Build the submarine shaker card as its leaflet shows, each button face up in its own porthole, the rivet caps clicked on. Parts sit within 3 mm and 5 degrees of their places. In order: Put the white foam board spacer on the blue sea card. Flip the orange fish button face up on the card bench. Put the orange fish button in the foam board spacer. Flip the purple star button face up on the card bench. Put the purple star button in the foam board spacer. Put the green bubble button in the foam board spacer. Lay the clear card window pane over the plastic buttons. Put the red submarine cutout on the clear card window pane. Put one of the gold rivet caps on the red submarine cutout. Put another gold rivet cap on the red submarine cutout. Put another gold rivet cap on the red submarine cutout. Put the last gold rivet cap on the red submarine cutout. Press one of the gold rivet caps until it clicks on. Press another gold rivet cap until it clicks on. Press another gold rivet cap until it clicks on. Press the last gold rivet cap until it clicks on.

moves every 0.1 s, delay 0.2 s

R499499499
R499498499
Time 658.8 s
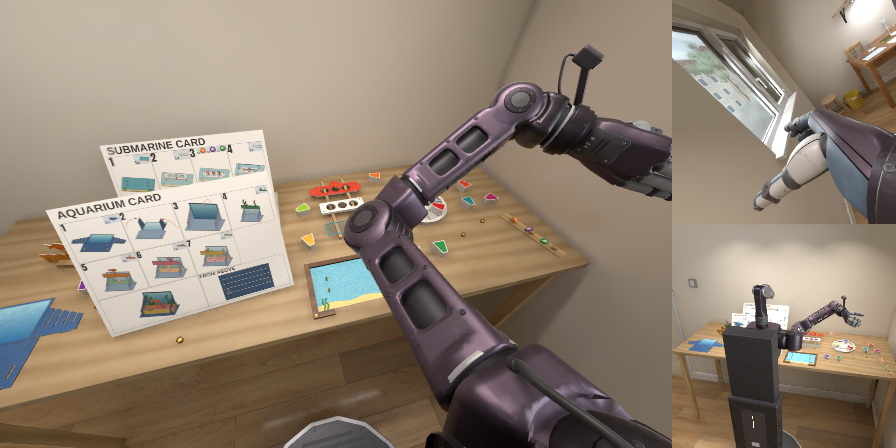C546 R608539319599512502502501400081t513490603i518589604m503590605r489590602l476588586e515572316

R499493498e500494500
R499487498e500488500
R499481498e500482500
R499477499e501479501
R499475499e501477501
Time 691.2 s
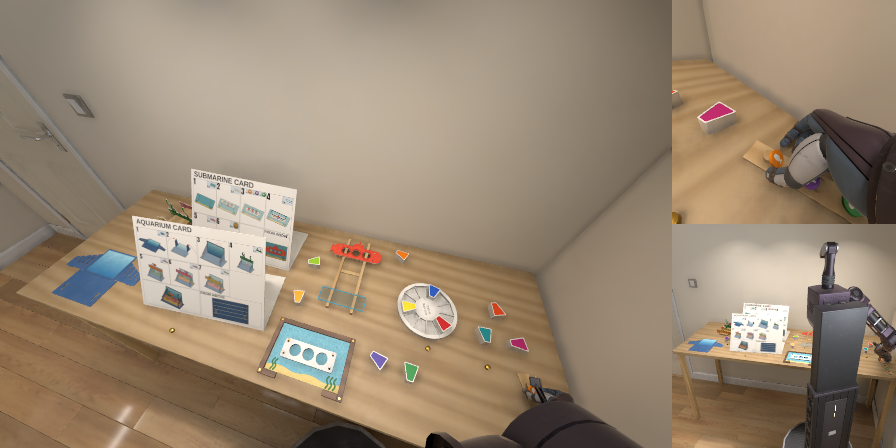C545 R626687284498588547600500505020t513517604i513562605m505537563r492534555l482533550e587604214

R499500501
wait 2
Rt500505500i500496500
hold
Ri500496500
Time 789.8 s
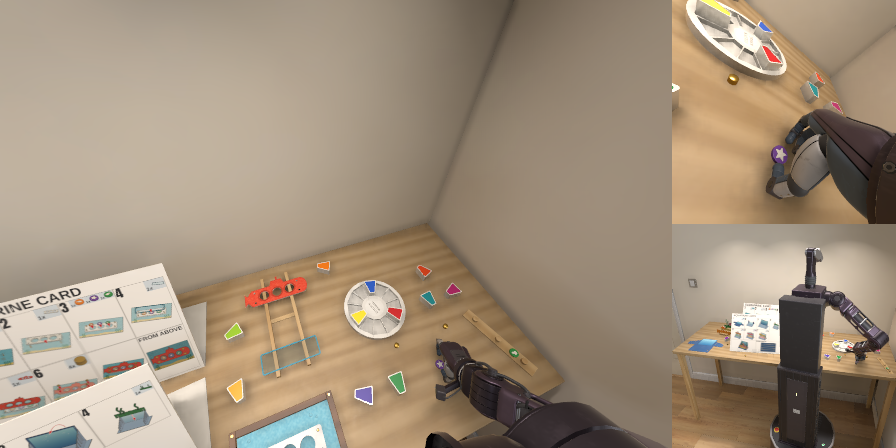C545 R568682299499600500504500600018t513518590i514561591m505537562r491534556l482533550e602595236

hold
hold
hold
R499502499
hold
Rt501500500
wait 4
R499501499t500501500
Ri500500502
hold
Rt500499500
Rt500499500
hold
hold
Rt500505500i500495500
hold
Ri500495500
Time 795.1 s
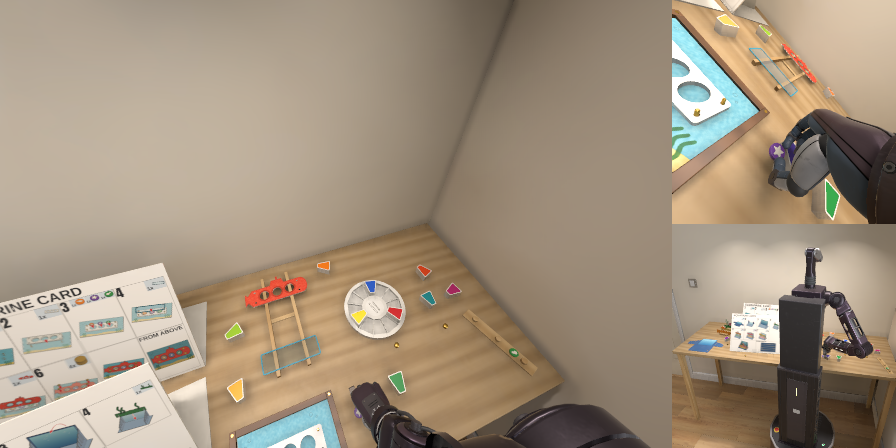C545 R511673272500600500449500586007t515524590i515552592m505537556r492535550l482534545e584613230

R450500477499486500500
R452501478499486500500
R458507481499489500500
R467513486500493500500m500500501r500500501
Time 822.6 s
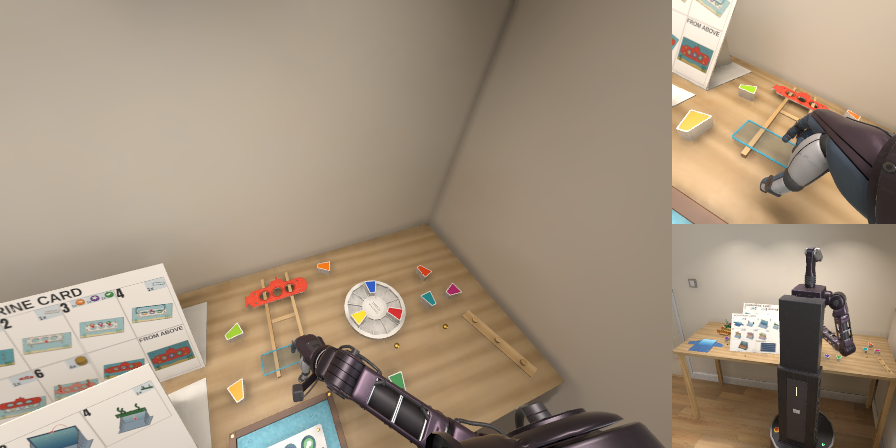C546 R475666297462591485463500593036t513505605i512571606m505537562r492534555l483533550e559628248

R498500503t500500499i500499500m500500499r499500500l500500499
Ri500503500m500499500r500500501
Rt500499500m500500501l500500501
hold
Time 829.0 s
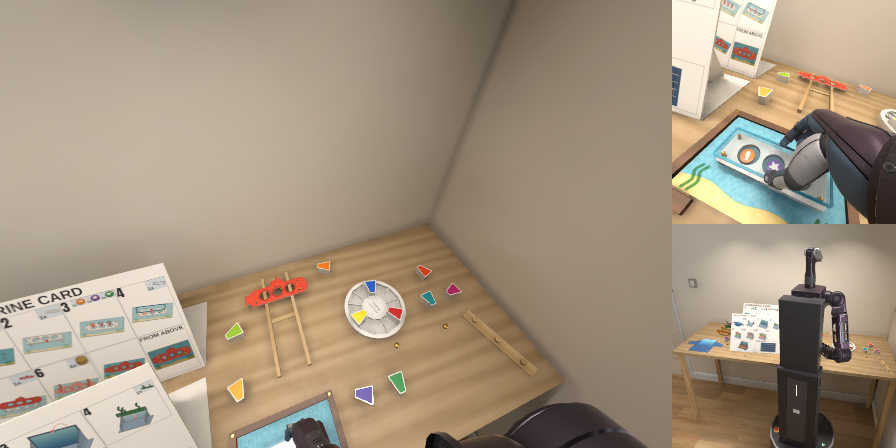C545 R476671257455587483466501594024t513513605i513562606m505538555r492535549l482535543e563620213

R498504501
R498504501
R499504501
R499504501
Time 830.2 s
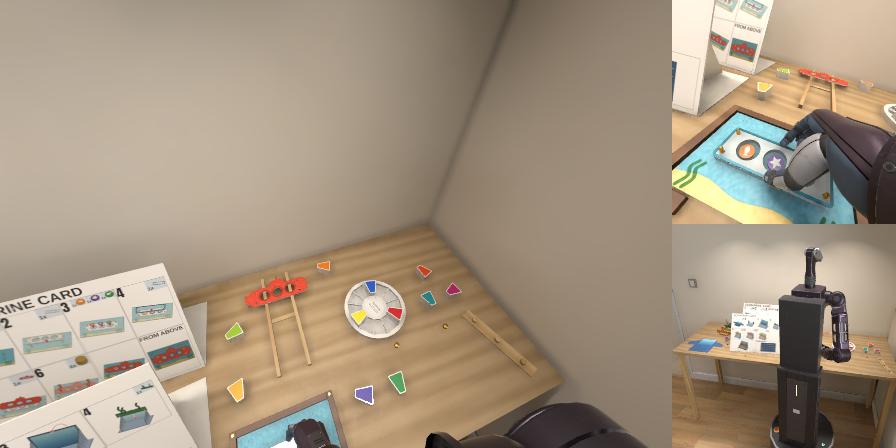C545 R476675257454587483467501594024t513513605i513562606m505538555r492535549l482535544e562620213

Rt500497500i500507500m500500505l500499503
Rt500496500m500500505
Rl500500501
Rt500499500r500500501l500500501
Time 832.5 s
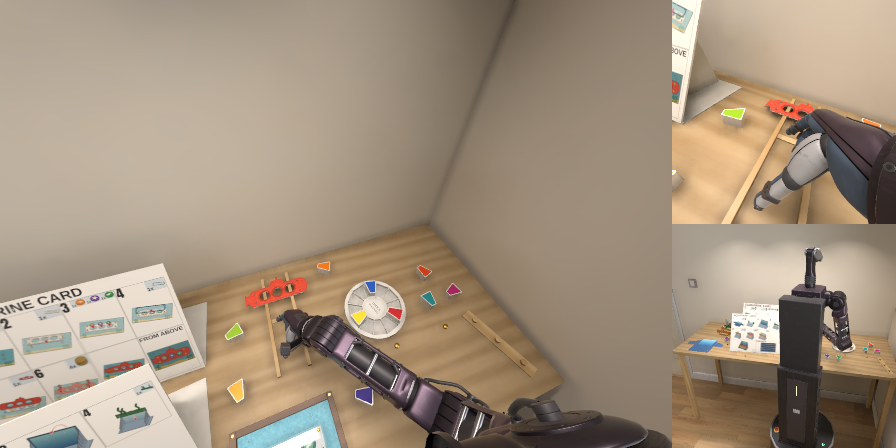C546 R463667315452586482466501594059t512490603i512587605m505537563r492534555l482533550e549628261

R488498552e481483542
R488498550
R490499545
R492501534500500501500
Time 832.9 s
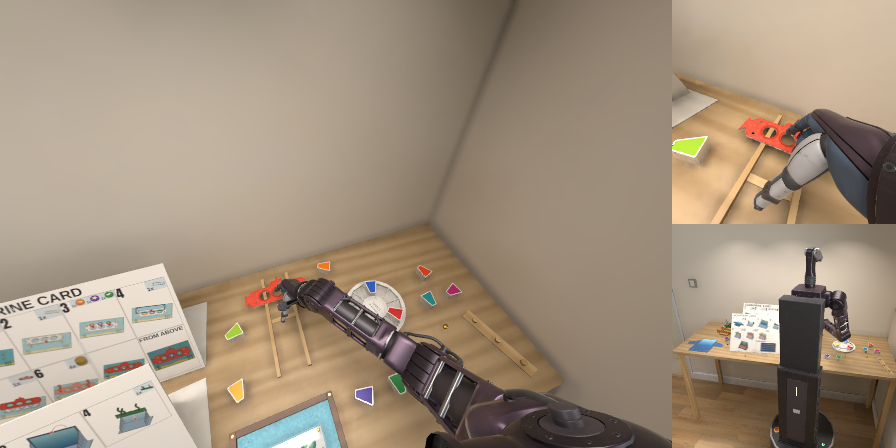C546 R458666337452586482466501594059t512490603i512587605m505537563r492534555l482533550e541623278

R495503523
R498503511
hold
hold
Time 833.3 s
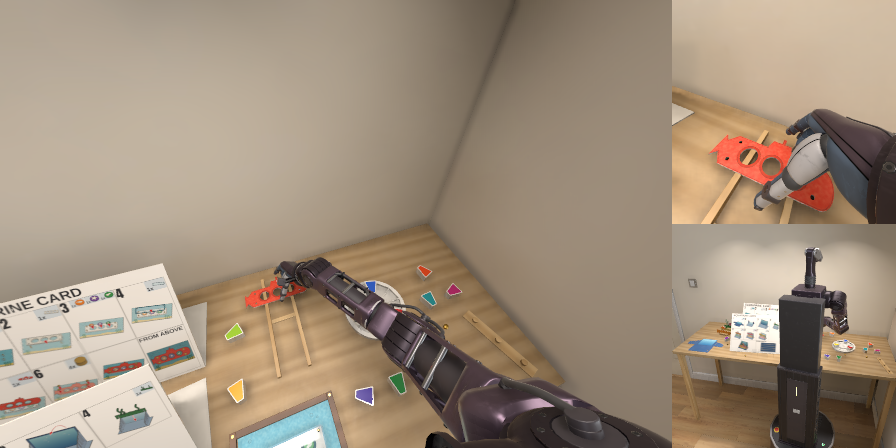C546 R456667350451585482466501594059t512490603i512587605m505537563r492534555l482533550e533616290

hold
hold
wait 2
R499499498
hold
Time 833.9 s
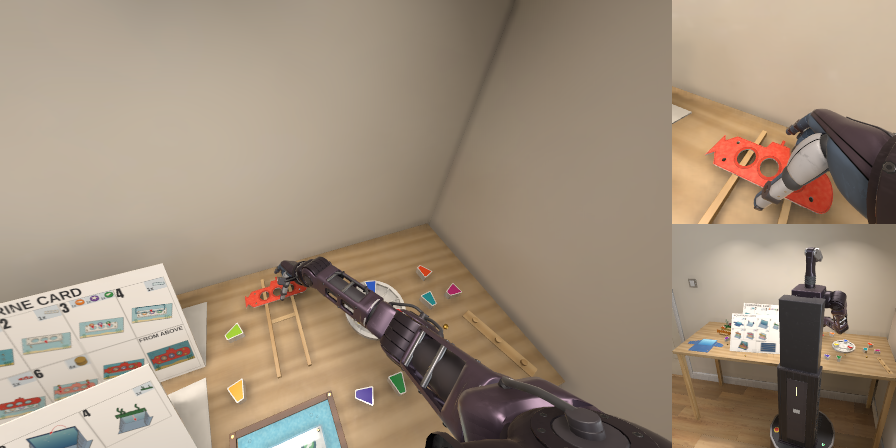C546 R456667350451586482466500594059t512490603i512587605m505537563r492534555l482533550e532615290

R499500498
hold
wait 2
R494507501
R490515503501501500500
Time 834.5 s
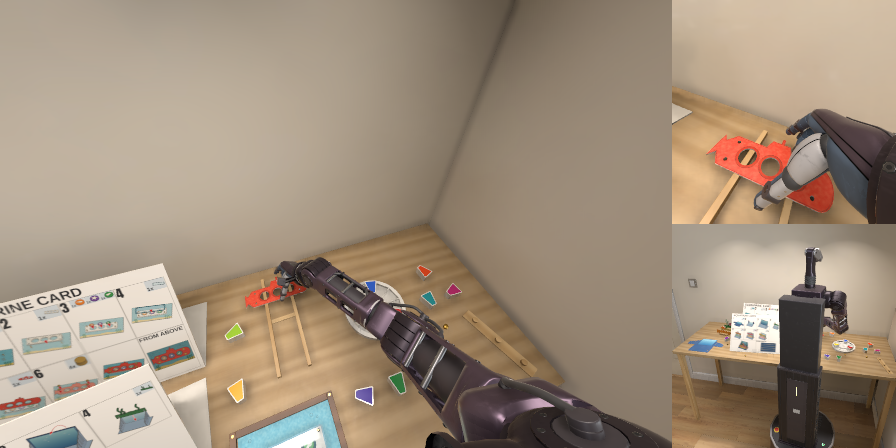C546 R456667350451586482466500594059t512490603i512587605m505537563r492534555l482533550e532616290

R489518503
R491517502
R495514501
R498511500
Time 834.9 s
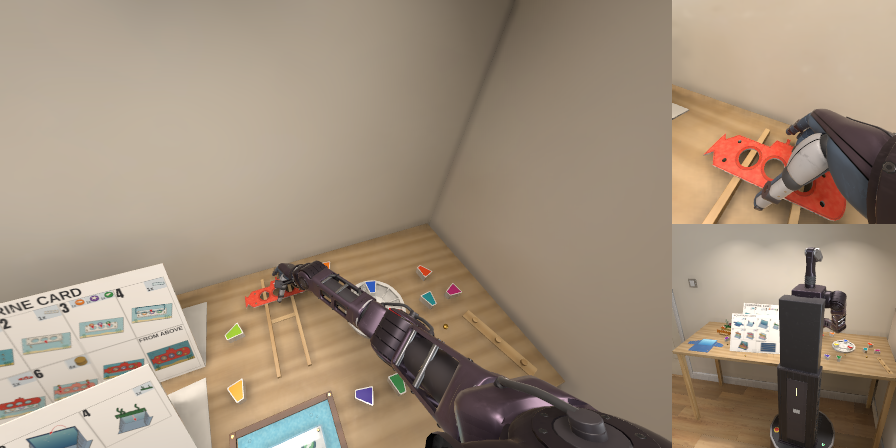C546 R453672351451586483467500594059t512490603i512587605m505537563r492534555l482533550e527614291

R500507499
hold
hold
hold
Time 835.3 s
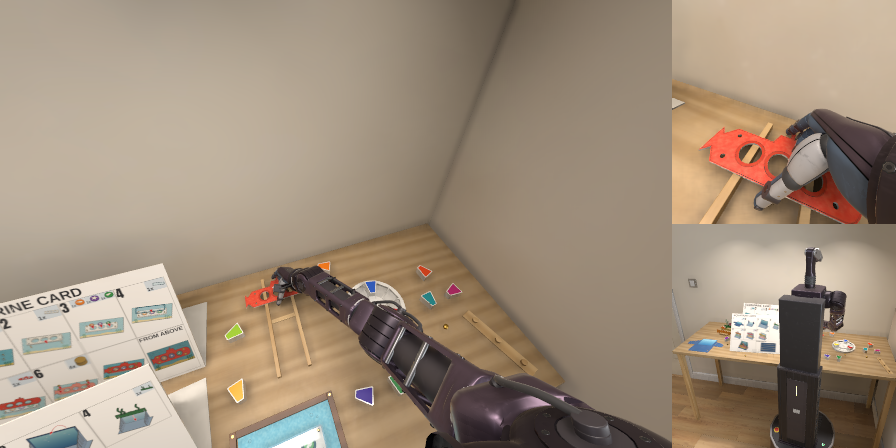C546 R451677351451586483467500594059t512490603i512587605m505537563r492534555l482533550e522613292

hold
Rt500507501i500496501
Rt500508501i500495501
Rt500507500i500496500
Rt500503500
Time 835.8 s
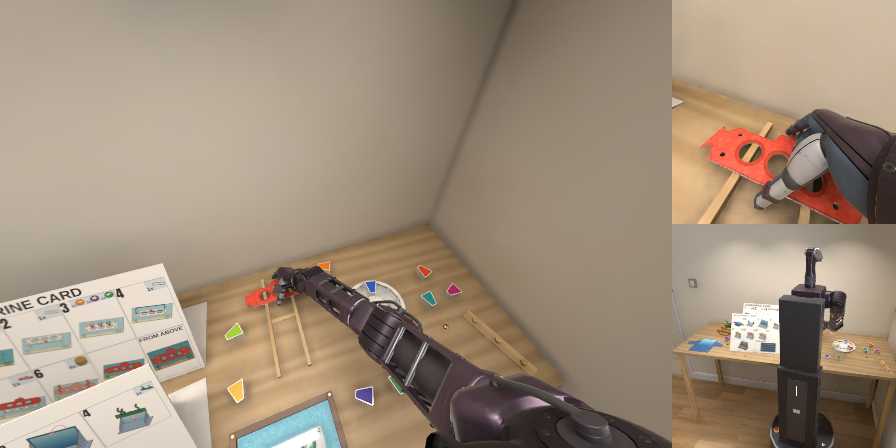C546 R452677351451586483467500594057t512492604i512585605m505537563r492534555l482533550e522613292

Rt500507501i500498500m500500499
Rt500514502i500491501m500500497r500500498l500500498
Rt501521502i501485502
Rm500500497r500500497l500500498
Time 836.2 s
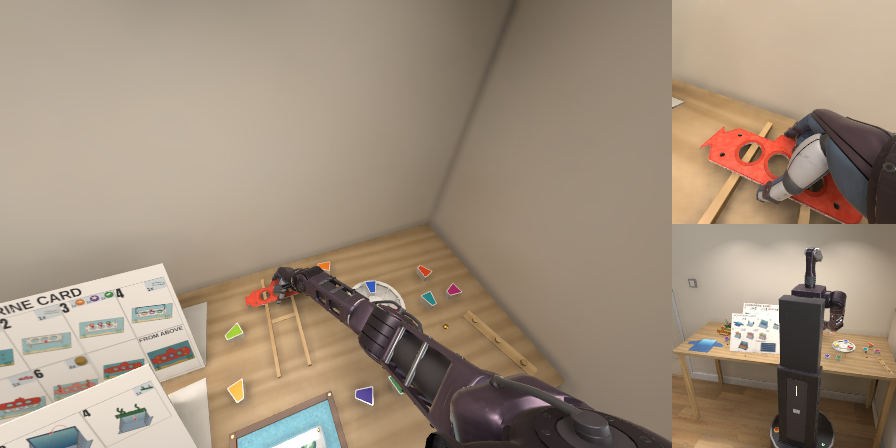C546 R452677351451586483467500594049t513496604i512580606m505537562r492534555l482533550e522613292

Rm500500497l500500498
Ri500486501r500500498
Rm500500497r500500498l501500498
Rt500516501i500488501l500500499
Rt500506501i500496501m500500501r500501500
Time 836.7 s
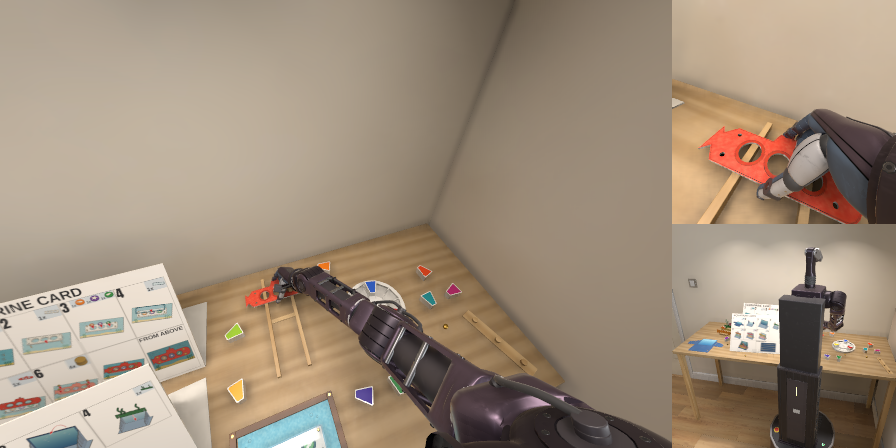C546 R452677351451586483467499594047t513498605i513578607m505537557r492534552l482533547e522613292

Rt500499500i500501500r500500501l500500501
Rt500497500i500503499
Rt500496499i500503499
Rt500498500
hold
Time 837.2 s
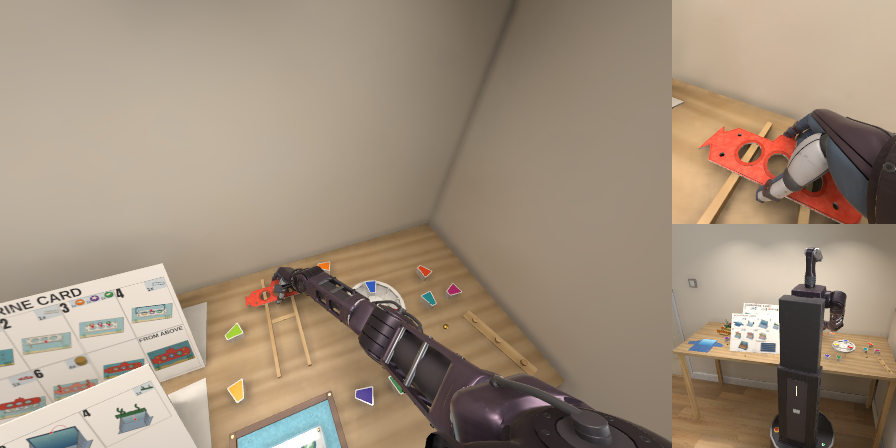C546 R452677351451586483467500594051t513495605i513580607m505537558r492534552l482533546e522613292

Ri500504499
hold
Ri500503499
hold
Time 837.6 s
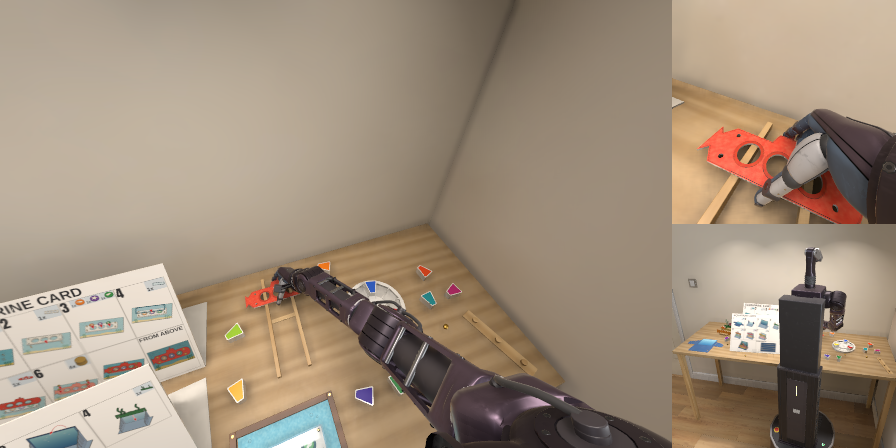C546 R452677351451586483467500594053t513493604i513580607m505537558r492534552l482533547e522613292

hold
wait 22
R502487497
R506476495
R511474493t500498500i500505499m500500502r500500501l500500501
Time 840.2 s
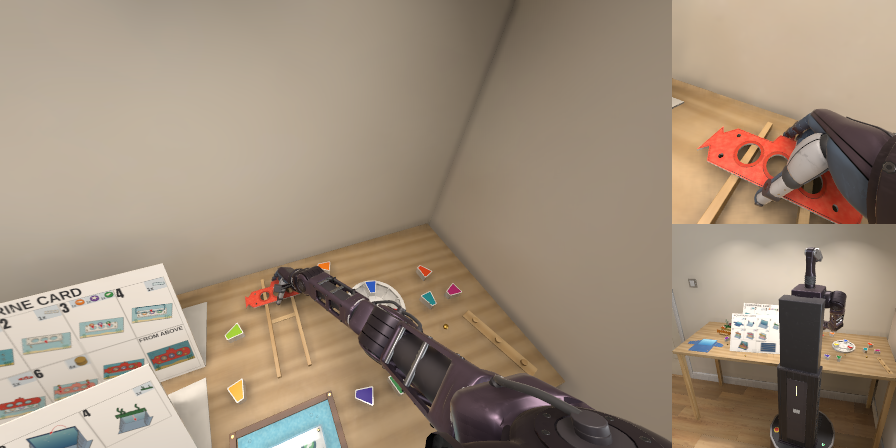C546 R452676351451586483467500594053t513493604i513579607m505537558r492534552l482533547e522613292

R511480493t500497499i500507498m500500503r500500502
R507489495i500507498m500500503l500499502
Rm500500502r500500502l500499502
Ri500504499m500500502
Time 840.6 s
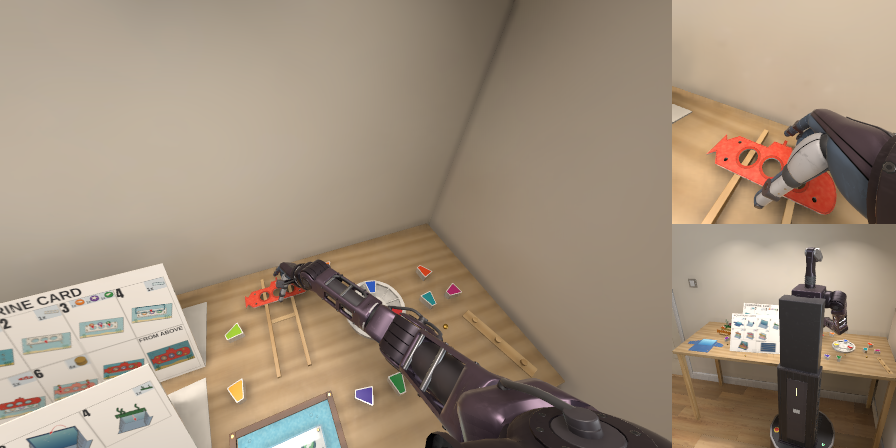C546 R455667349451586484467499594057t513491604i513584606m505537560r492534553l482533548e531616289

Rl500500501
Rr500500501
hold
hold
R494507502
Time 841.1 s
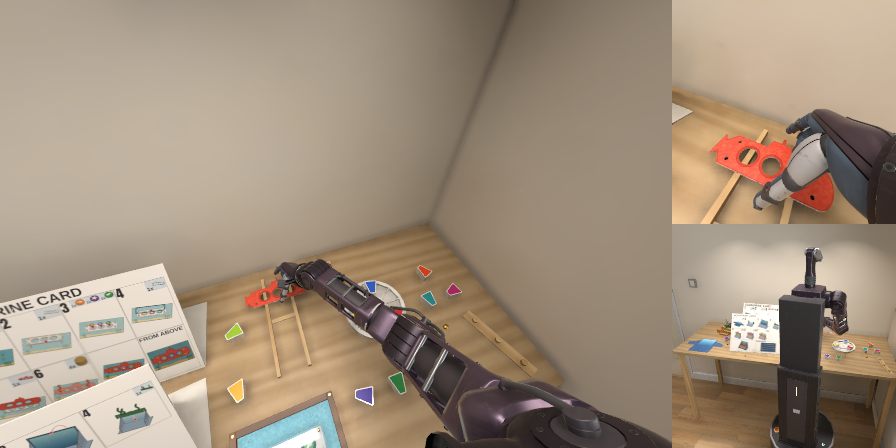C546 R456667349451586483467500594060t513490603i513588604m505537562r492534555l482533550e533617289

R489515504
R488518504500501499500
R491516504
R495514502
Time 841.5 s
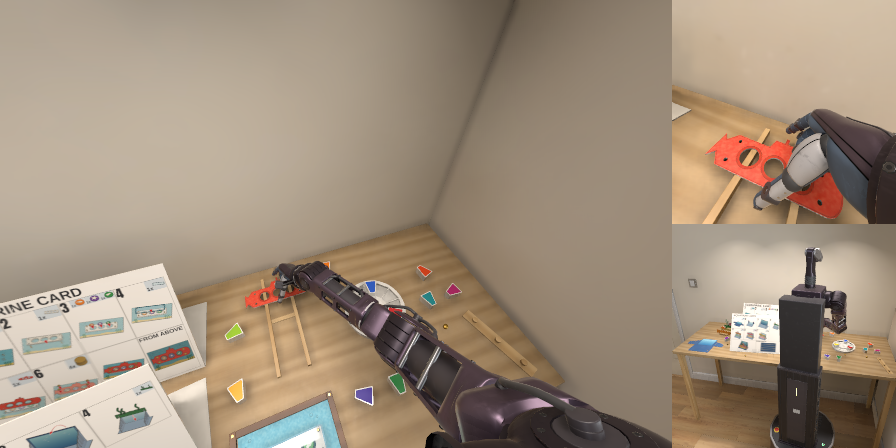C546 R453671350451586483467500594060t513490603i513588604m505537562r492534555l482533550e529616290

R499511500
R500507499
hold
R499500500500500500500
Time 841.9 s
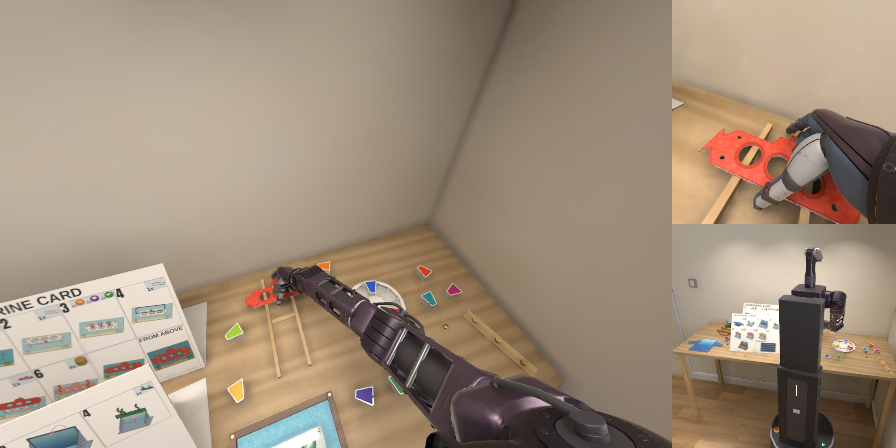C546 R452676351451586483468500595060t513490603i513588604m505537562r492534555l482533550e523613291

hold
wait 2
Rt500509501i500496501
hold
Rt500508501i500493501
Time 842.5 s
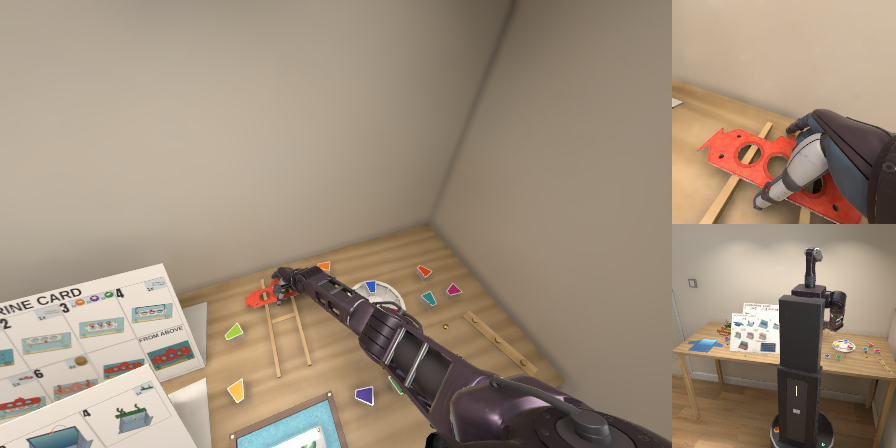C546 R452677351451586483468500595060t513490603i513588604m505537562r492534555l482533550e522613291

Rt499506500i499494500
Rt499505500i499495500
Rt500507501i500494502
Rt501514501i501487502m500500497r500500498l501501498
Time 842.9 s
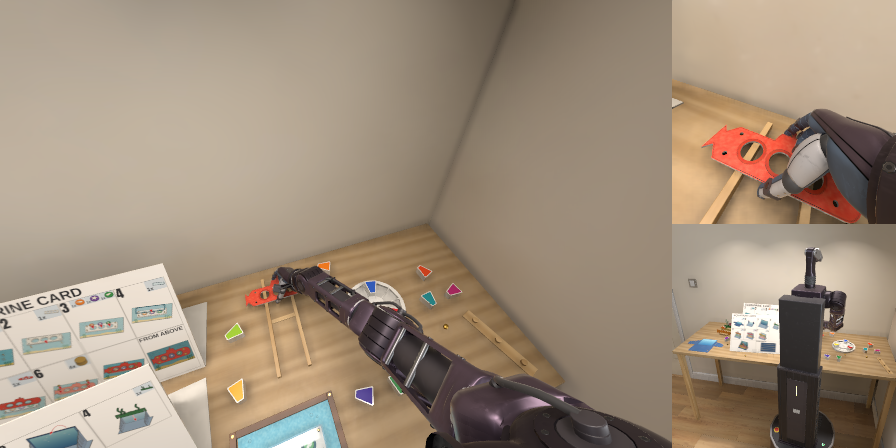C546 R452677351451586483468500595048t513499604i513582605m505537562r492534555l482533550e522613291

Rt501520501i501480502
Rt501519500r500500497
Rm500500497l500500498
Rr500500498
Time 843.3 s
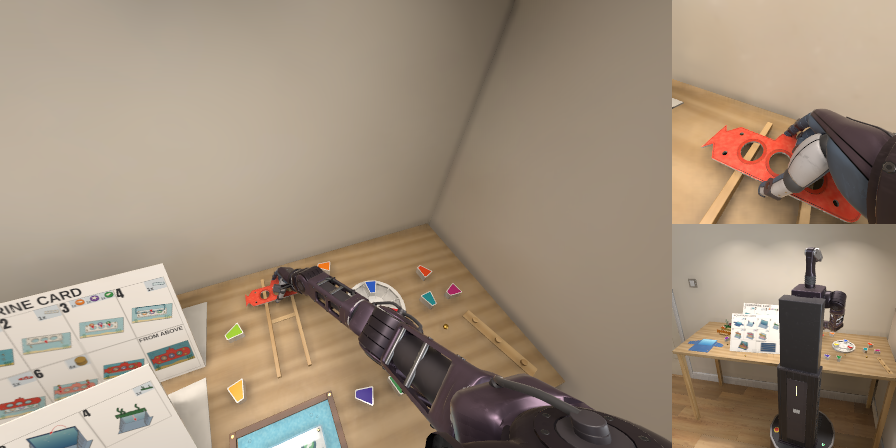C546 R452677351451586483468500595046t513501605i513581606m505537560r492534554l482533548e522613291

Ri501481501m500500497r500500498l500500498
hold
R500493497m500500498r500500498l500501498
R500482493
R503475484m500500498r500500498l500501498
R507473471
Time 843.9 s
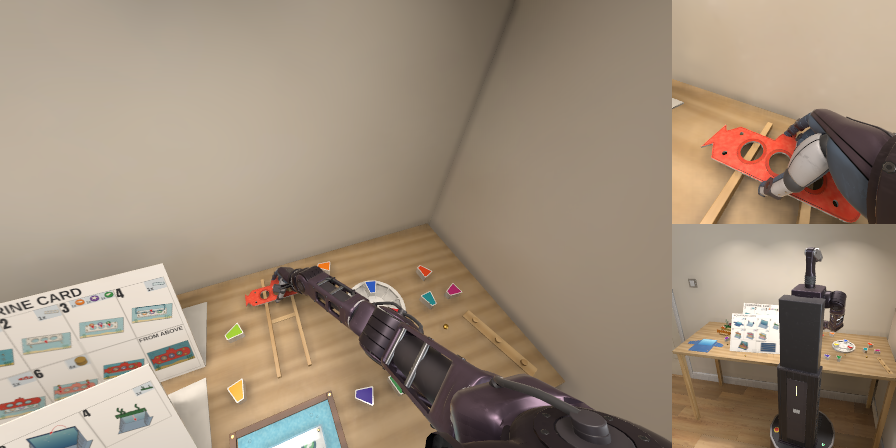C546 R452676351451586483468500595046t513501605i513581606m505537556r492534550l482534545e523614291

R510480459e533519474
R511490451m500501498r499501499
R510498448499499500500
R511500448
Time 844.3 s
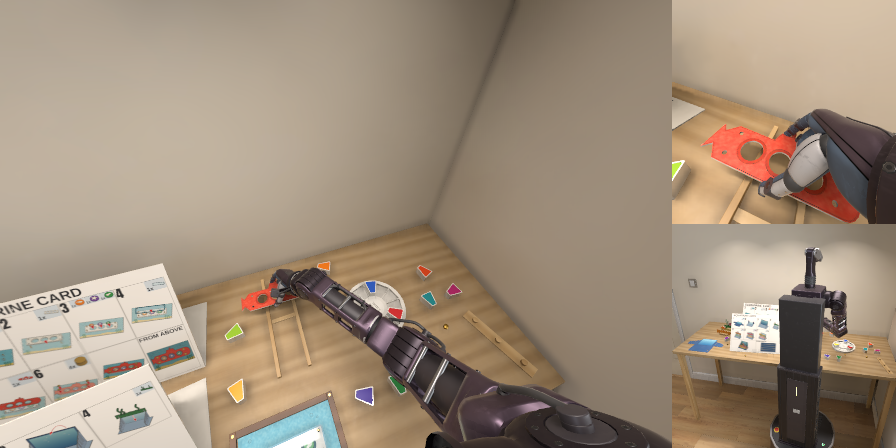C546 R454666340452586484468500595046t513501605i513581606m505537554r492534548l482535543e535621283

R511500448
R511501449500499499500
R510501449r500501499
R511501448
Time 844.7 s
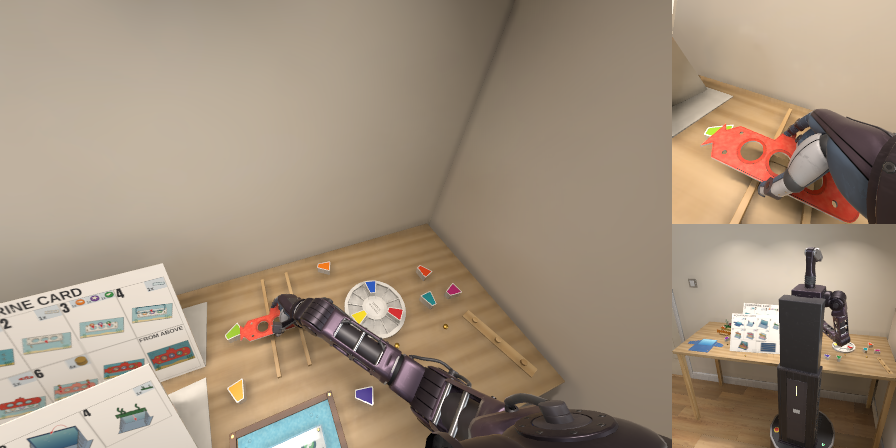C546 R459665319452586483468500595046t513501605i513581606m505538552r491535548l482535543e544627267

R511500448
R511500449500499500500e518500462
R511501449
R511501449
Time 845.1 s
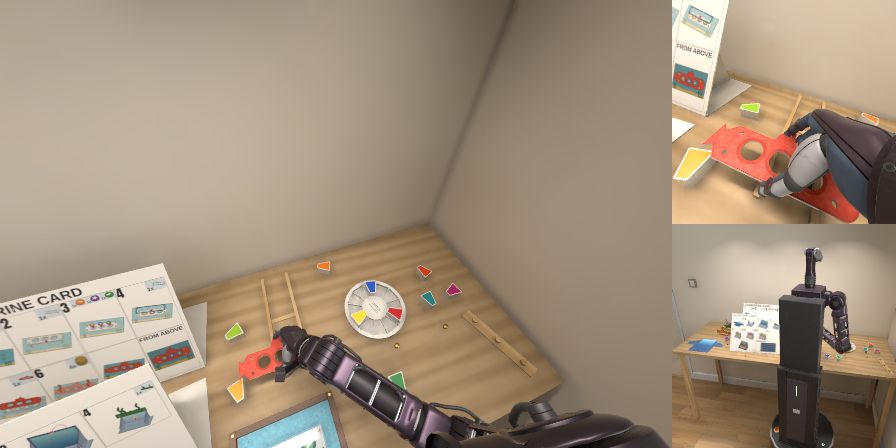C545 R464665298452586483467500594046t513501605i513581606m505538552r491536547l482535543e551630250

R510500449499499499500
R510500449
R510505452
R509512457
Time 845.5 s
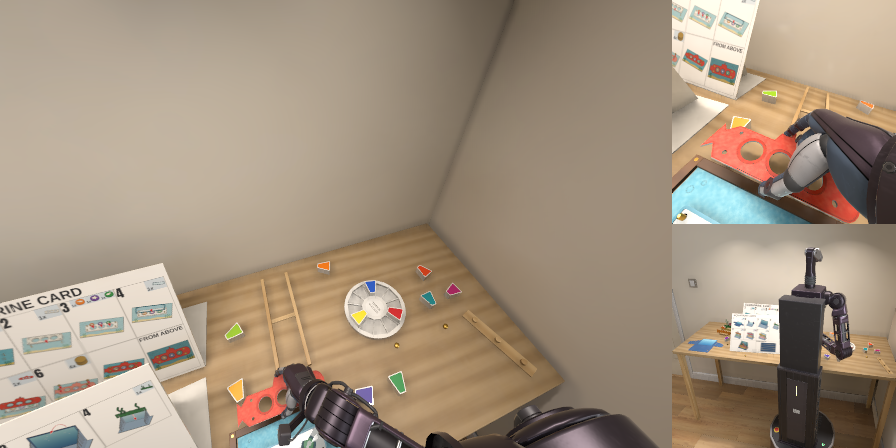C545 R469665277453586482466501594046t513501605i513581606m505538552r491536547l482535543e558628233

R507517467e508488475
R504517479
R501513490
R500507497
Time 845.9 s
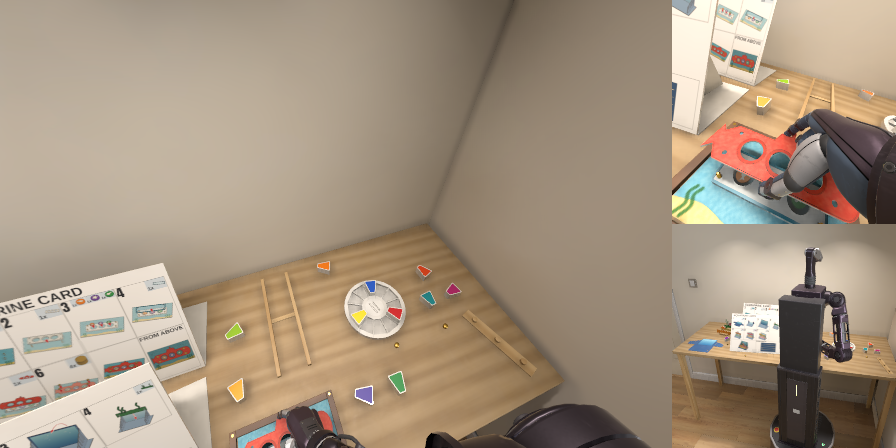C545 R473669260453587482466501594046t513501605i513581606m505538552r491536547l482535543e562622218

hold
hold
hold
hold
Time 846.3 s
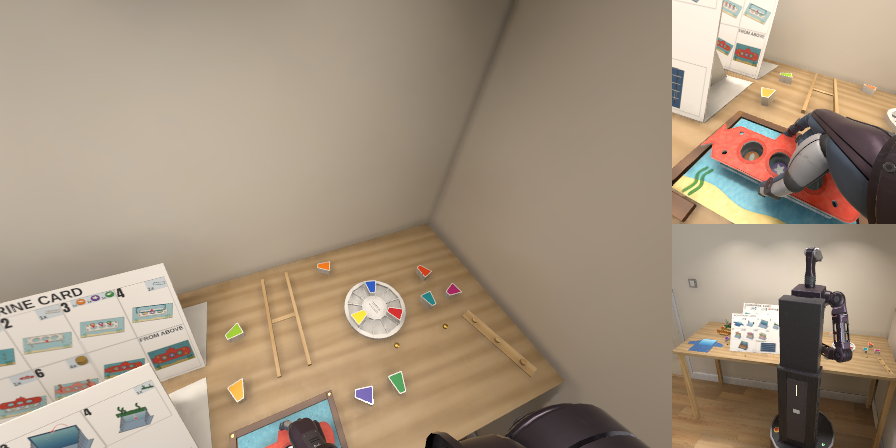C545 R473673257453587482466501594046t513501605i513581606m505538552r491536547l482535543e563621216

hold
hold
R499500502
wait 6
R498501501
hold
R499502501
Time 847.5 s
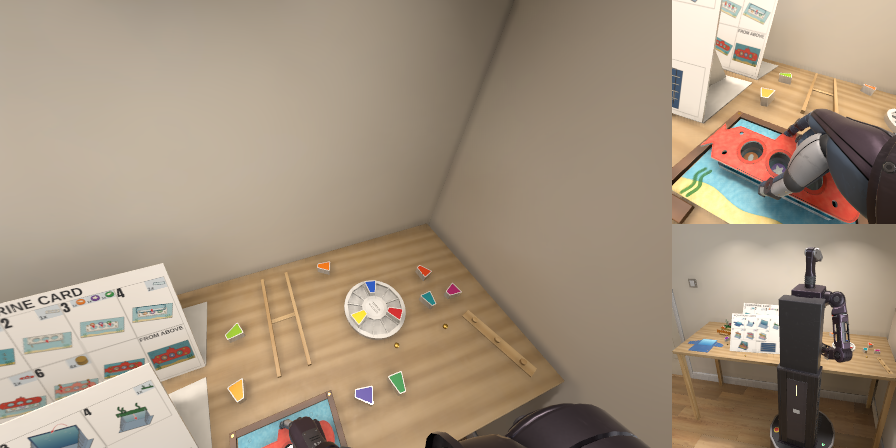C545 R473673257453587482466501594046t513501605i513581606m505538552r491536547l482535543e563622217

R499504501500500499500
R499505501
R499505500
R499504500
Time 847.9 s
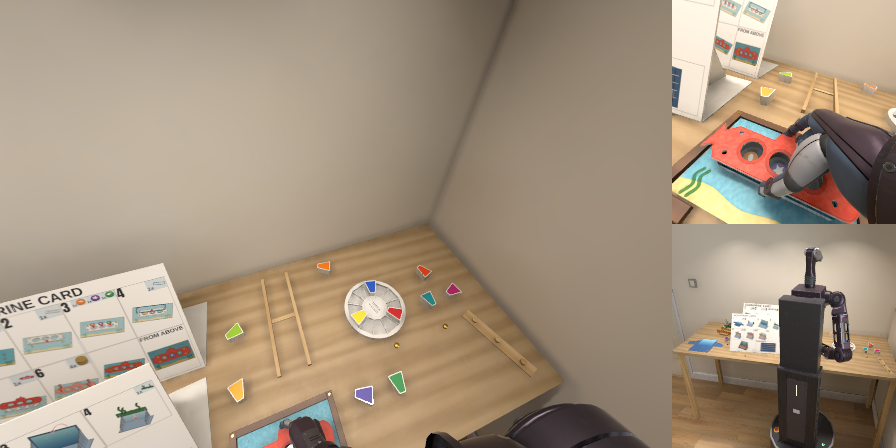C545 R473674257454587482466501594046t513501605i513581606m505538552r491536547l482535543e562622217

R499504500
R499504501
R499504501
R499504500
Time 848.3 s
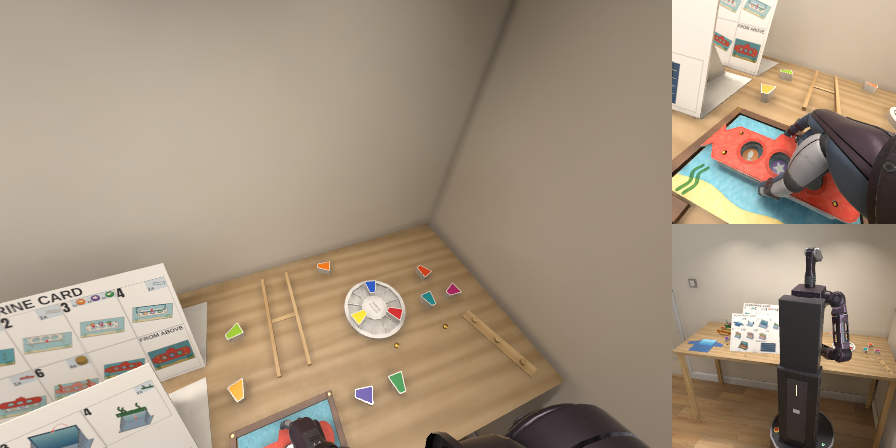C545 R473675257454587482466501594046t513500605i513580606m505538552r491536547l482535543e562622217

hold
hold
hold
Rt500510500i500491501
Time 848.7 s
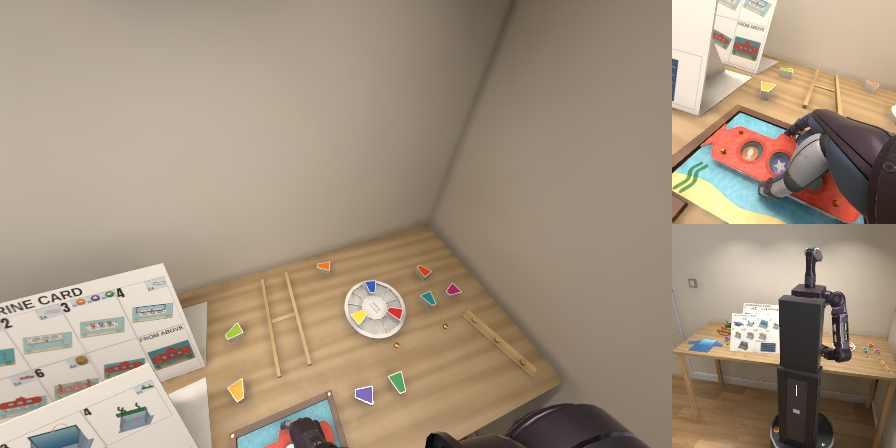C545 R473677257454587482466501594047t513500605i513581606m505538552r491536547l482535543e561622217

Rt500501500i500499500
Rt500498500i500502500
Rt500496501i500503500
R499500501t500493500i500504499m500499502r500500501l500500501
Ri500504499m500499505r500498503l500499503
Ri500502499r500499505
Rm500500505r500499503l500499504
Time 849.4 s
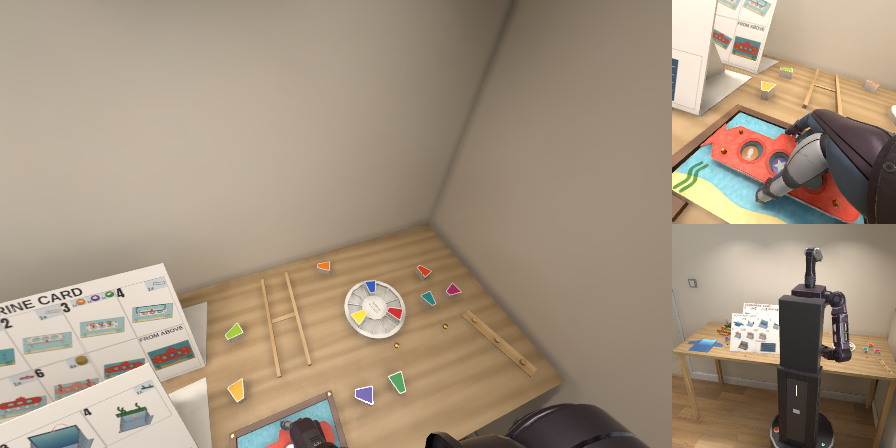C545 R473677257454587482466502594055t513494605i513585605m505537553r491535548l482535544e561622217

Rm500500505
Rm500500504r500500502l501499503
Rm500500503
hold
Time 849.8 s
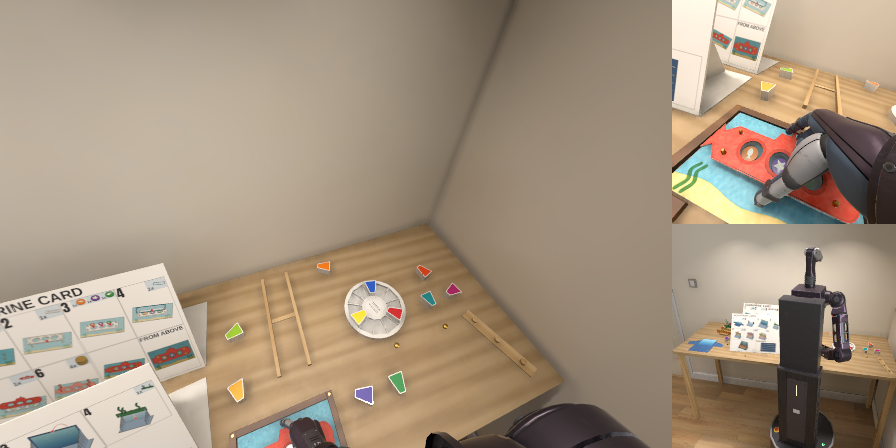C545 R473677257454587482466501594057t513492604i513587604m505537560r492534552l482533548e561622217

Rr500500502l500500501
hold
hold
Rr500500501
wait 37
R499491500
R499482500
R499480500
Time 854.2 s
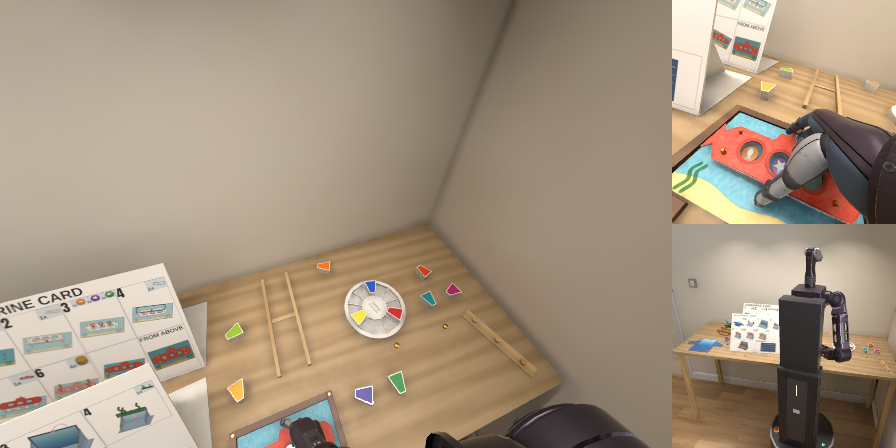C545 R473677257454587482466501594057t513492604i513587604m505537562r492534555l482533550e561622217

R499485501
R499491501
hold
hold
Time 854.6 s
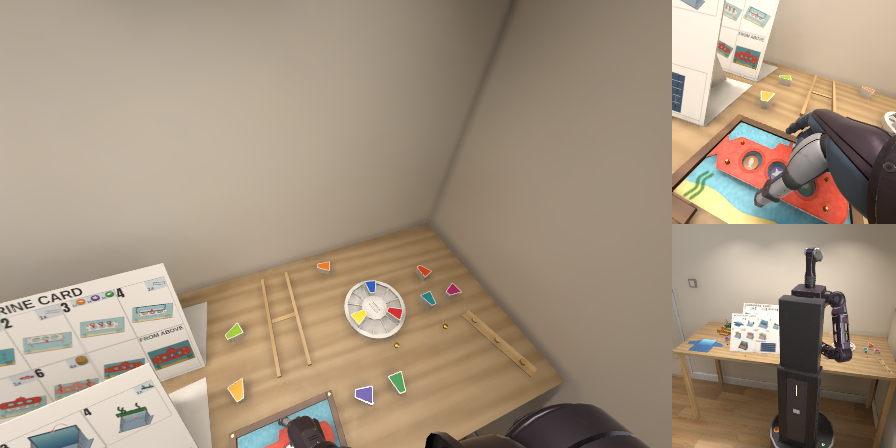C545 R473670257454587482466501594057t513492604i513587604m505537562r492534555l482533550e563621216

hold
hold
Rt500499499i501501500m499500508
Rt500498499i504501500m499508526
Ri506502500m499532539
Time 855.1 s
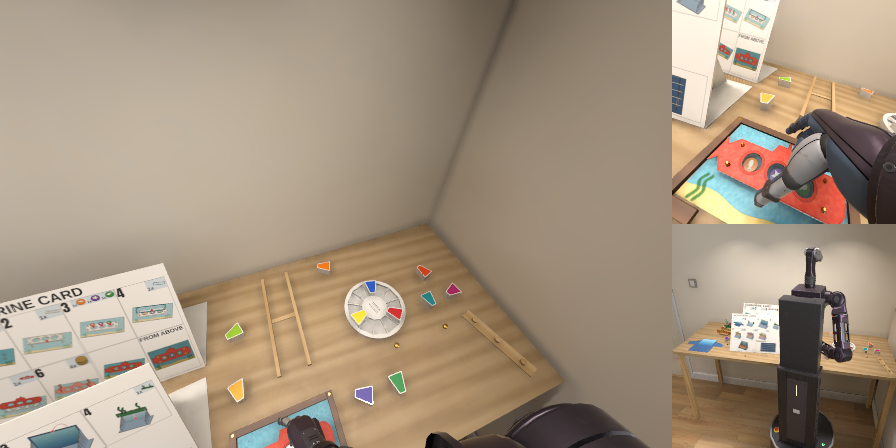C545 R473669257454587482466501594057t513492604i513587604m505537563r492534555l482533550e563621216

Rt500498500i505501500m501545533
Ri503501500m501538516
Rm501524502
Rm500512499
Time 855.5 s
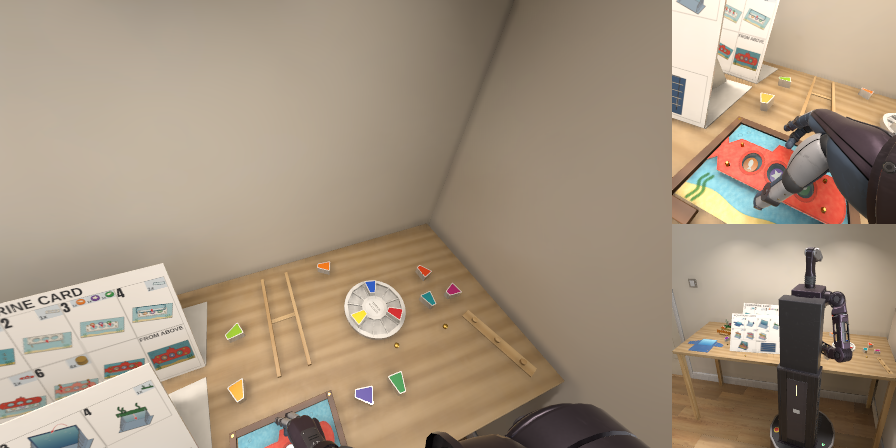C545 R473669257454587482466501594078t513490603i519589604m505572605r492534555l482533550e563621216

hold
R504500504t500510501i500489501m500488500
R515500510501501498500t500511501i500488501m500488500
R528500518501502496500t500514501i500488500m500488500
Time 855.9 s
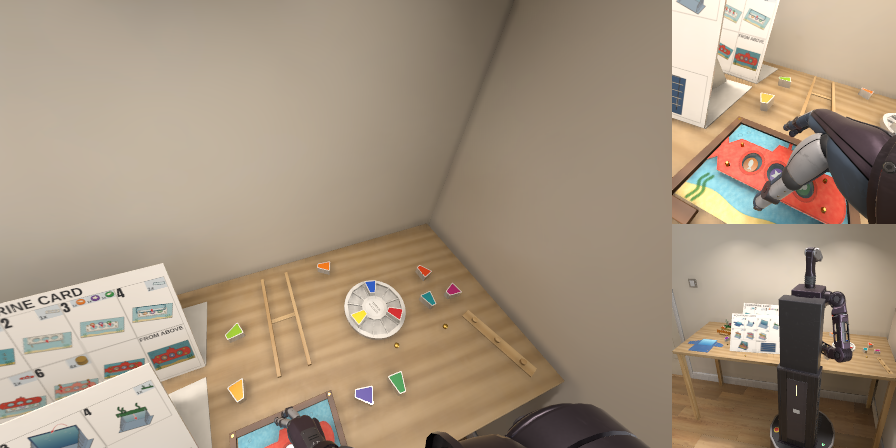C545 R473669257454587482466502594081t513490603i520589604m505588605r492534555l482533550e563621216

R538500523501502494500t500512500i500489500m500488500e529493516
R543501527502503494500t500512500i500488500m500488500e533490520
R546501529502503494500t500512500i500488500m500488500
R545500528502503493500t500511500i500488500m500489500
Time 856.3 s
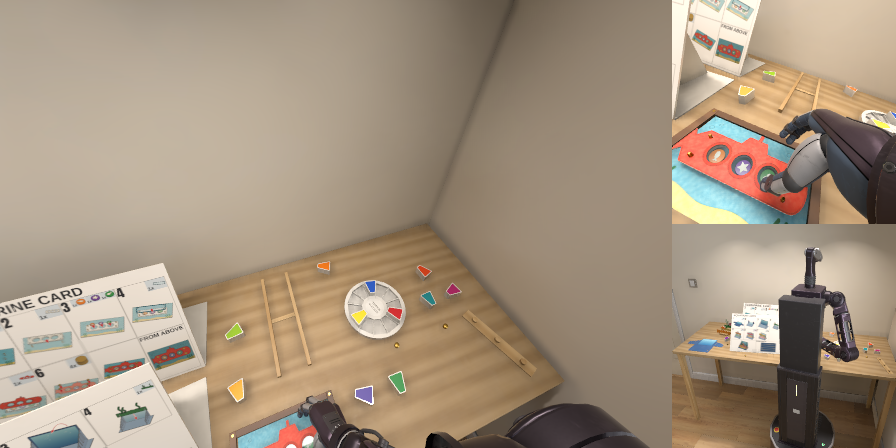C545 R487669265459590484468502595052t513507605i520572605m505570605r492534555l482533550e571619220

R545500528502504493500t500510500i500495500m500495500
R545500527502504493500t500503500i500495500m500496500
R545500527501503493500t500503500i500497500m500498500
R545500528501503493500t500503499i500497499m500497499
